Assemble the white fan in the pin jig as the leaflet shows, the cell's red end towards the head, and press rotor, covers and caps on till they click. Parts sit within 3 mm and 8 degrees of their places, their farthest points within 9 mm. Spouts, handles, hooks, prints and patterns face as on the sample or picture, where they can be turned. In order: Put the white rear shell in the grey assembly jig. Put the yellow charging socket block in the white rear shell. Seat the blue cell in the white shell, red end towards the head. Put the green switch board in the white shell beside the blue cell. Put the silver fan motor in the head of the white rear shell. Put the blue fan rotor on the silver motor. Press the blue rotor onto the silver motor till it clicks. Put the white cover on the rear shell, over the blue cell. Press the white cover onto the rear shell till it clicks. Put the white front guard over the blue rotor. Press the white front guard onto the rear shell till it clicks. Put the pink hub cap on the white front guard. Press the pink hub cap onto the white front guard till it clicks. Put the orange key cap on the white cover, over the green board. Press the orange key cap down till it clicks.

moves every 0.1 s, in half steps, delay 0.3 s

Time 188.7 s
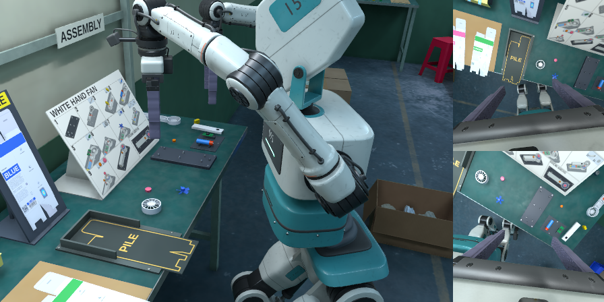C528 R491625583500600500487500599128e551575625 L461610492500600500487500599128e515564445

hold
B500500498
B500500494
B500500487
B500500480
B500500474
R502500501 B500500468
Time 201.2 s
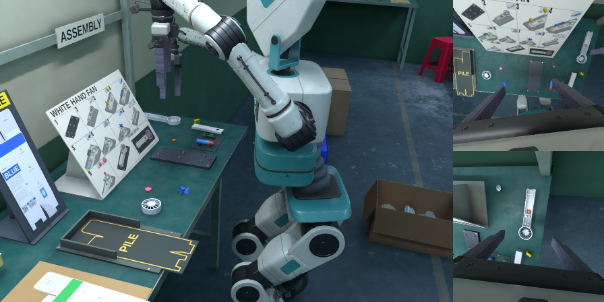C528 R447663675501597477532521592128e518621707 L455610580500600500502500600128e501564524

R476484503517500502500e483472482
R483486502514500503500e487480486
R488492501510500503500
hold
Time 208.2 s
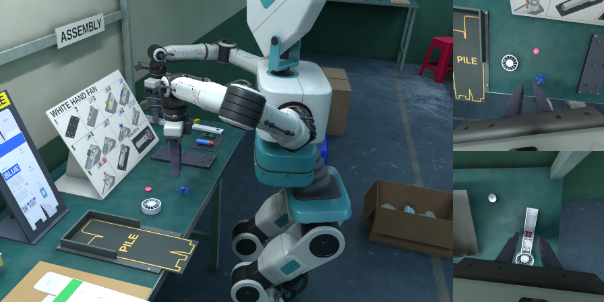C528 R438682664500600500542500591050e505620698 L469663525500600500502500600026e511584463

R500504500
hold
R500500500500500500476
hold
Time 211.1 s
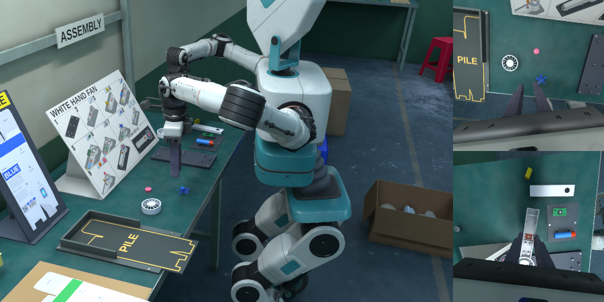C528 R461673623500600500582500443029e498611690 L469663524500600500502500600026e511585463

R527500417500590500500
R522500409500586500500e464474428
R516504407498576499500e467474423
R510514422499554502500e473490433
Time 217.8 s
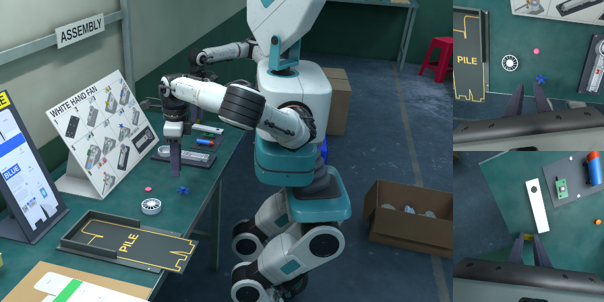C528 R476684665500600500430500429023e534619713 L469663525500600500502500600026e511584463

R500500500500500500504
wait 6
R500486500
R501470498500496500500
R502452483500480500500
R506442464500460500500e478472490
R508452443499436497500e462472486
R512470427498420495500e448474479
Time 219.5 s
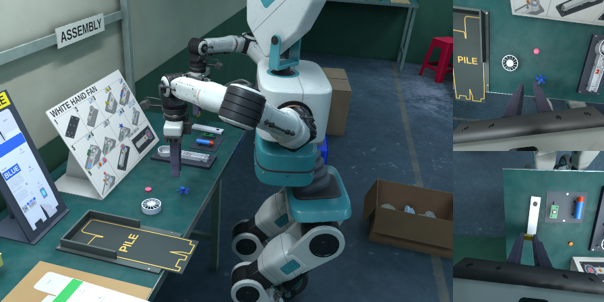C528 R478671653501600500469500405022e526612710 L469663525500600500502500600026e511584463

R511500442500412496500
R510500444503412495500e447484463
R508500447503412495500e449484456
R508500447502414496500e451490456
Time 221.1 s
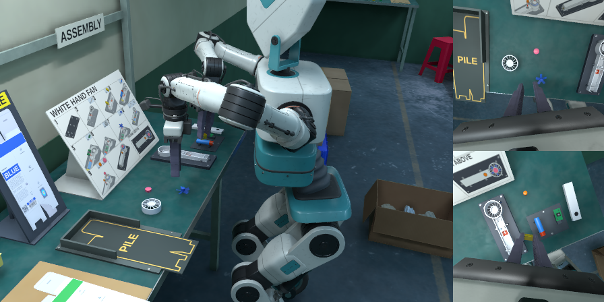C528 R486670599488599512567499574022e484604666 L469663525500600500502500600026e511585463

R504522471500482500500
R500522491
R500514500
hold
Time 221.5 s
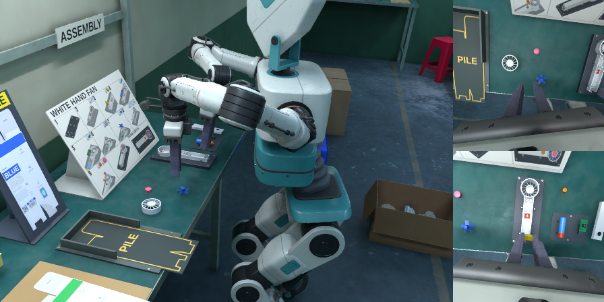C528 R488673584484599506529499596022e480606653 L469663524500600500502500600026e511585463

hold
R502504501498500499500
R502508501
R502508501
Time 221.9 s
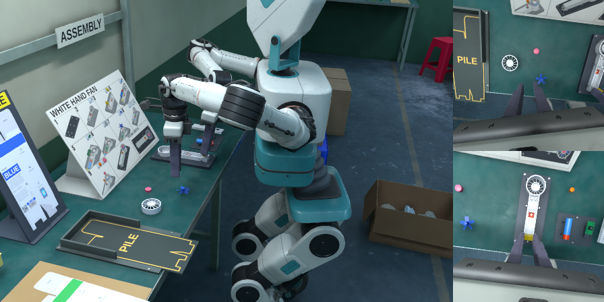C528 R488676583483598505527499596022e479608651 L469663525500600500502500600026e511585463

R502506501
R503504499
R505504498
R504504497498502495500
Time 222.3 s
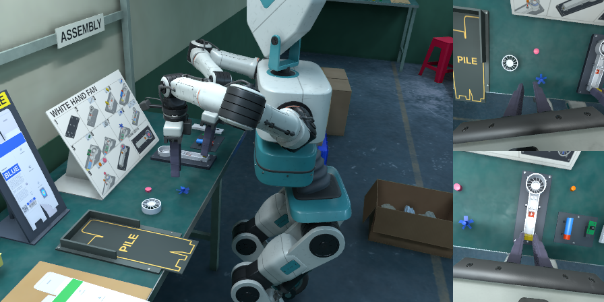C528 R489677583484599505527500596022e479609652 L469663525500600500502500600026e511585463

R501506498497500489500
R499508502494500486500
R499508502495500484500
R497506501495500484500
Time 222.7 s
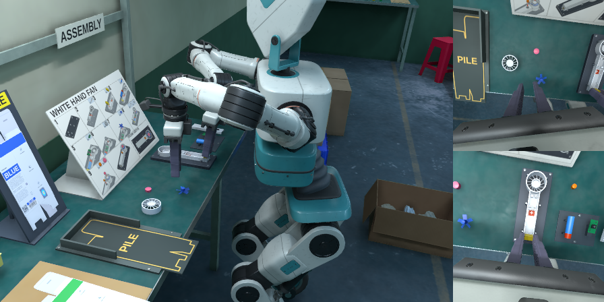C528 R490678582485599504527500596022e479610652 L469663524500600500502500600026e511585463

R497506501496500486500
hold
hold
hold
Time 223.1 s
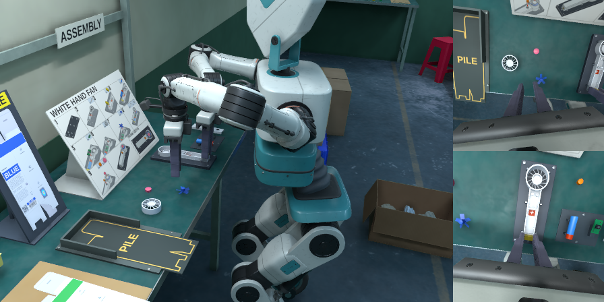C528 R489680583497600501527500596022e479614656 L469663525500600500502500600026e511585463

R500500500500500500510
R500500500500500500508
hold
hold
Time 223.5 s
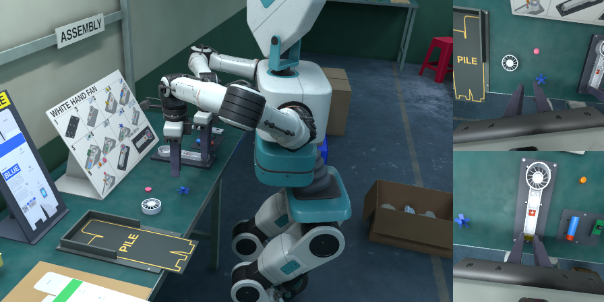C528 R489680583500600500527500596022e479615657 L469663524500600500502500600026e511585463

R500494500
R500480500
R499468515500500500504
R497460544
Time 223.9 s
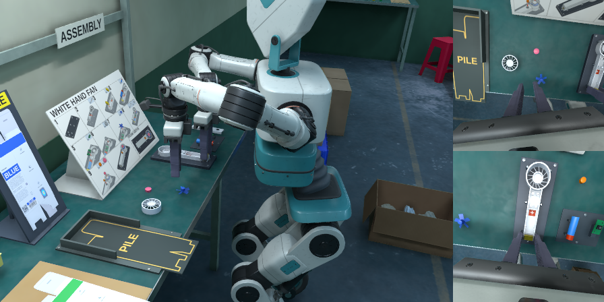C528 R489680583500600500527500596032e479615657 L469663525500600500502500600026e511585463

R496464571
R495482593
R494496599
R495504597e555510591
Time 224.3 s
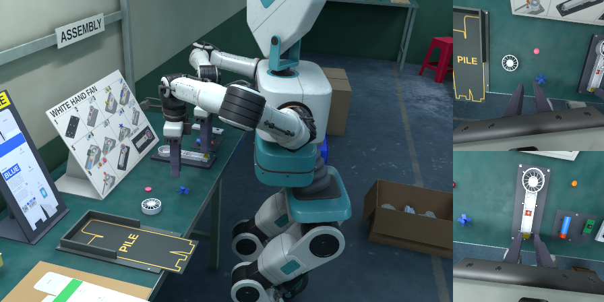C528 R489674587500600500527500596030e481612662 L469663524500600500502500600026e511585463

R496510575e547510569
R499518540e527508538
R500518516e509508512
hold
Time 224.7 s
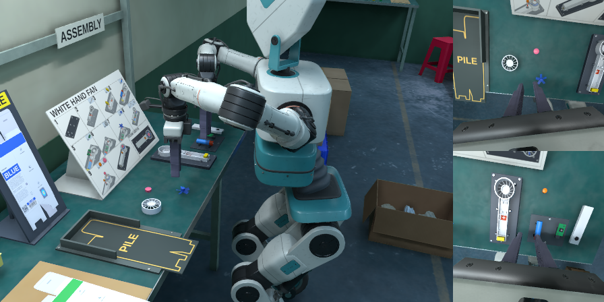C528 R487672608500600499527501596034e492614683 L469663525500600500502500600026e511585463

hold
hold
R498510499
R497520496500498500500
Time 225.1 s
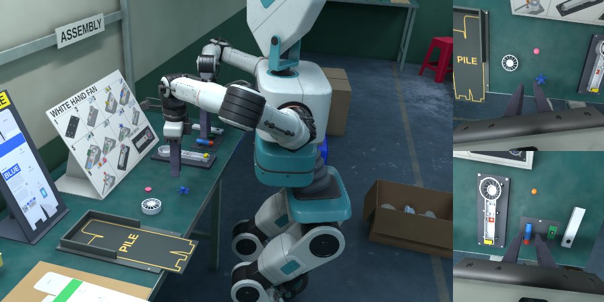C528 R487675614500600499527500596034e496615688 L469663524500600500502500600026e511585463

R499526497
R498526499
R500524500
R500520500
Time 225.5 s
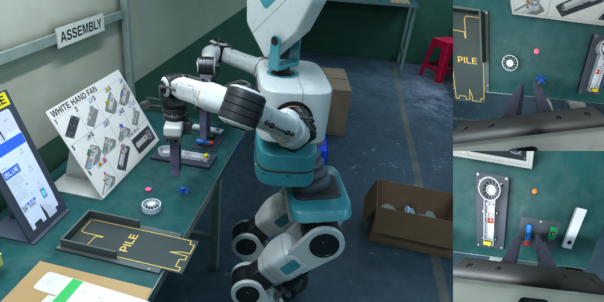C528 R487677613500600500527500596034e495616688 L469663525500600500502500600026e511585463

hold
R500502500
hold
R500500500500498500478
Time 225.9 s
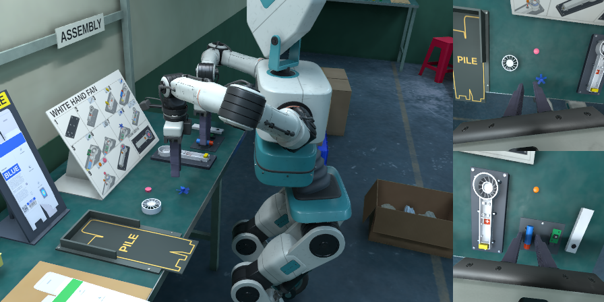C528 R487682613500600500526500597034e495619688 L469663525500600500502500600026e511585463

hold
R500500500500500500500
hold
hold
hold
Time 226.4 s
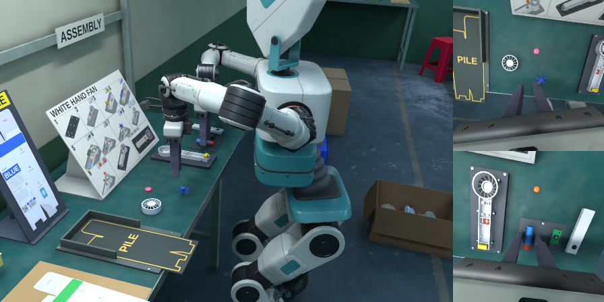C528 R487683613500600500525500597034e495620688 L469663525500600500502500600026e511585463

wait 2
R500486500
R500472500500506500500
R498462495500532500500
R497460489500560500500
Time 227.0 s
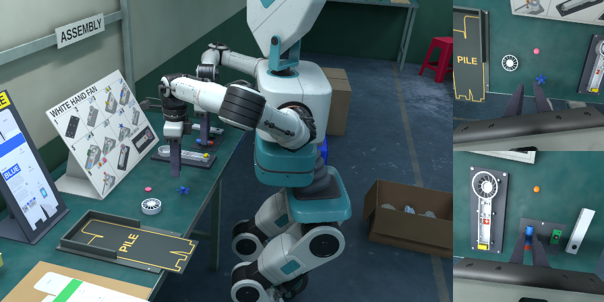C528 R487683613500600500526500597017e495620688 L469663525500600500502500600026e511585463

R495464484500576500500
R495472479500584500500e490466481
R493482476500588500500
R492488473500588500500
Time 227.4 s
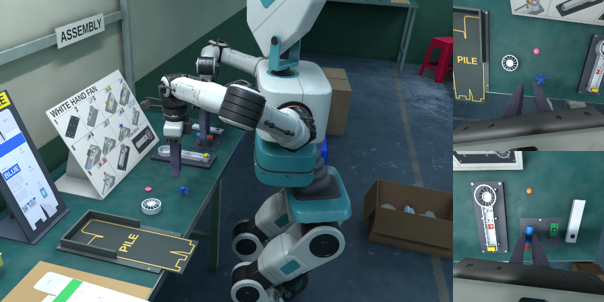C528 R487675612500600500548500588017e494615687 L469663525500600500502500600026e511585463

R491492475498586499500
R493494476497586501500
R493496476499588502500
R493498476500588500500e491478475
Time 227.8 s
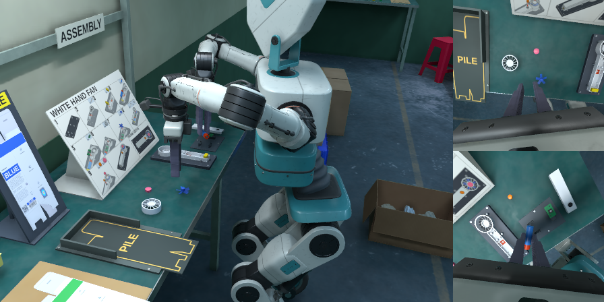C528 R485670607500600500592500540017e491609681 L469663525500600500502500600026e511585463

R493500476500588500500e493474476
R493500476500588500500
R491500475500588500500
R492500473499588502500
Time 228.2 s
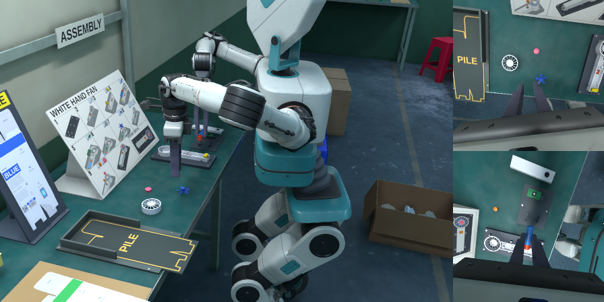C528 R483670601500600500597500475017e489606677 L469663525500600500502500600026e511585463

R492500473499588502500
R493500471498588499500
R490504467498588499500
R489506467500584500500
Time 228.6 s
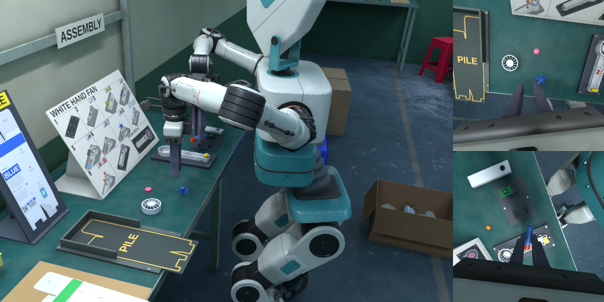C528 R482670596500600500560501420017e487601671 L469663525500600500502500600026e511585463

R491512470500570500500
R493520476499552502500e495490472
R496522486499528502500
R500520496500510500500
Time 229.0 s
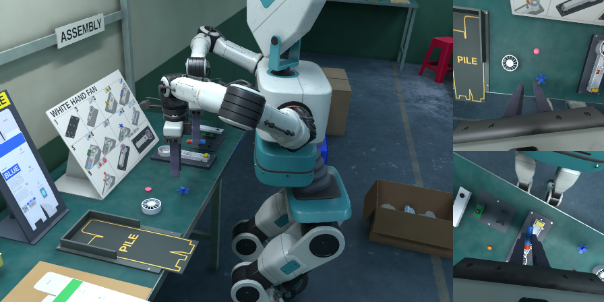C528 R480671589500600500497500400017e485598664 L469663525500600500502500600026e511585463

R502514501
R500504500
hold
hold
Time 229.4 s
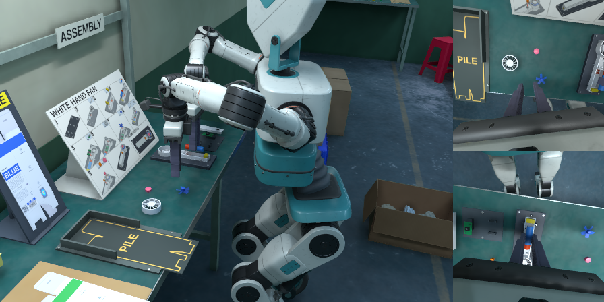C528 R479675585500600500472500404017e484598660 L469663524500600500502500600026e511585463

R500506500
R502512501
R502516501
R500514500
R500514500
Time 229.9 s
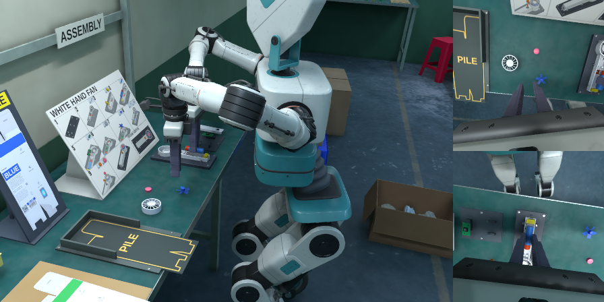C528 R479677585500600500473500404017e484599660 L469663525500600500502500600026e511585463

R500514500
hold
hold
hold
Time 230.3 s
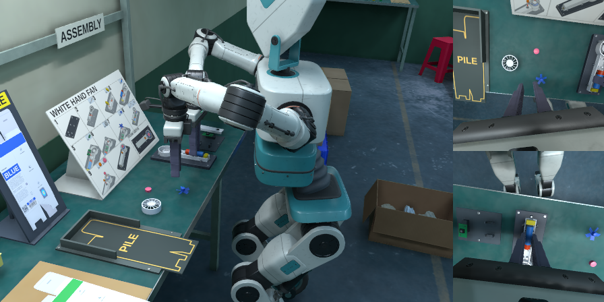C528 R479680586500600500473500404017e483600660 L469663525500600500502500600026e511585463

R500502500500500500510
R500502500500500500508
hold
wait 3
R500498500
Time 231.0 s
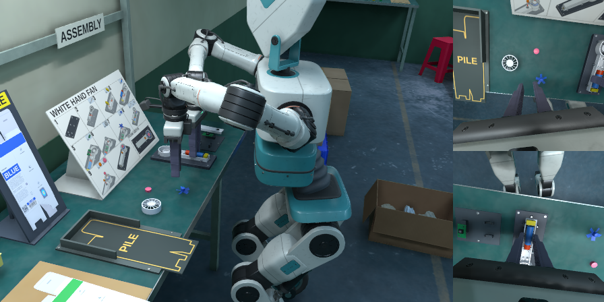C528 R479680586500600500473500404026e483601660 L469663525500600500502500600026e511585463

R500490500
R497484501
R497482501
R497488501
hold
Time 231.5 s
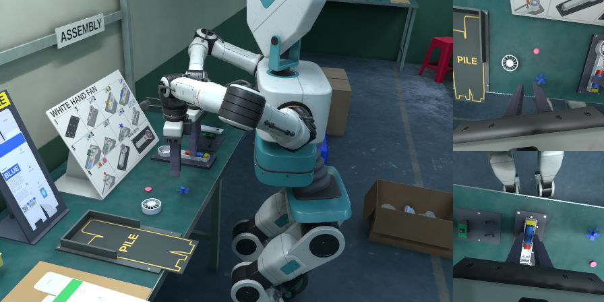C528 R479679585500600500473500404025e483600660 L469663525500600500502500600026e511585463

R500498500
R500498500500500500482
hold
hold
hold
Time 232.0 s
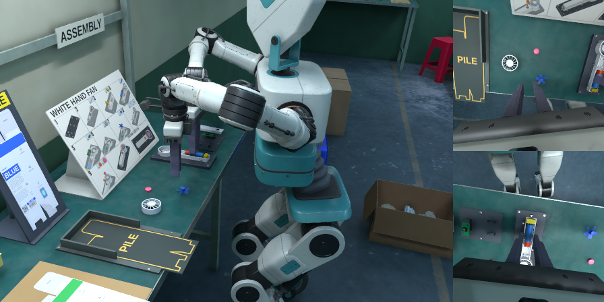C528 R479677586500600500473500404025e483599660 L469663525500600500502500600026e511585463

hold
hold
R500502500
R500506500
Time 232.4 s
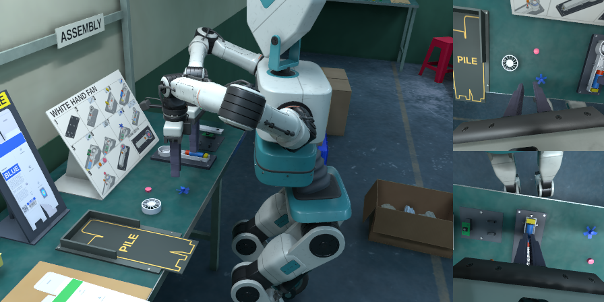C528 R479677586500600500473500404004e484599660 L469663525500600500502500600026e511585463

R500510500
R500512500
R500516500
R500522500
R501524503
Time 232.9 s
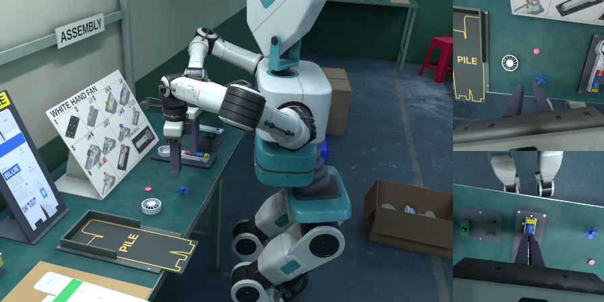C528 R478678586500600500473500404003e483600660 L469663525500600500502500600026e511585463

R501524503
hold
hold
R501508503
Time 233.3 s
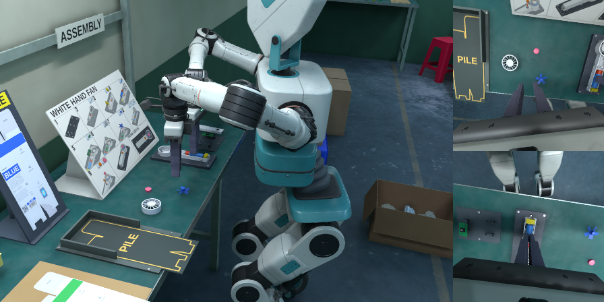C528 R478679585499600500473500404003e483600660 L469663525500600500502500600026e511585463

R502496505
R505474521
R509456539500500500515
R516464563500502500500
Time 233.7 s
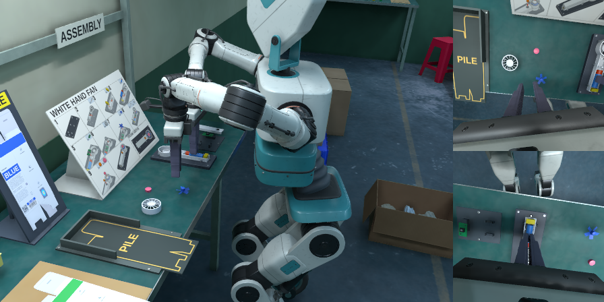C528 R478679585500600500473500404003e483600660 L469664524500600500502500600026e511585463

R519484587500504500500
R520494597500506500500
R522498598501506498500
R523502596501504498500e565514585
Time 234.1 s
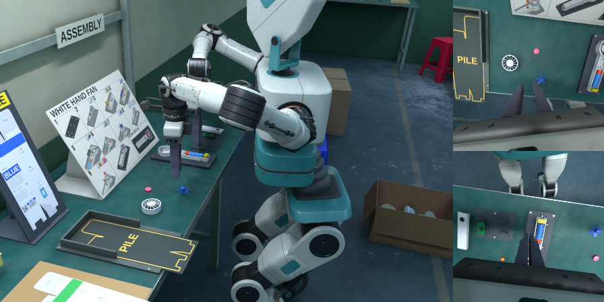C528 R481672597500600500472500404004e487598669 L469663524500600500502500600026e511585463

R523504596501504498500e573518583
R521510591503504499500e572526573
R518516576503504499500e563528557
R509522546
